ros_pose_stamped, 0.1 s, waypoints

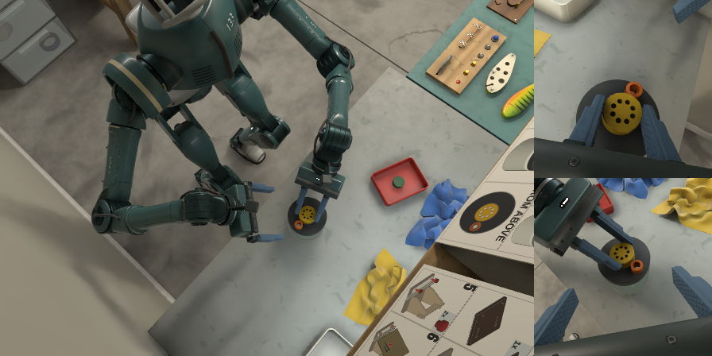R 504 -214 177, 45 57 -68, 79 -62 0, 110. L 557 -144 115, 22 -71 -66, -95 -31 1, 42. Base. Camera 721 -392 1207, -26 22 -94, 74 67 -5
right_pose: {position: {x: 0.5041, y: -0.2141, z: 0.1773}, orientation: {x: -0.825, y: -0.401, z: -0.358, w: 0.172}}
right_gripper: {position: 0.1096}
left_pose: {position: {x: 0.5572, y: -0.1436, z: 0.1150}, orientation: {x: 0.739, y: -0.536, z: 0.329, w: 0.244}}
left_gripper: {position: 0.0420}
base: {forward: 0.0000, left: 0.0000, turn_left: 0.000}

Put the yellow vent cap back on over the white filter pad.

right_pose: {position: {x: 0.5030, y: -0.2137, z: 0.1772}, orientation: {x: -0.825, y: -0.402, z: -0.356, w: 0.173}}
left_pose: {position: {x: 0.5569, y: -0.1435, z: 0.1130}, orientation: {x: 0.738, y: -0.536, z: 0.330, w: 0.244}}
left_gripper: {position: 0.0324}
base: {forward: -0.0001, left: -0.0002, turn_left: 0.000}
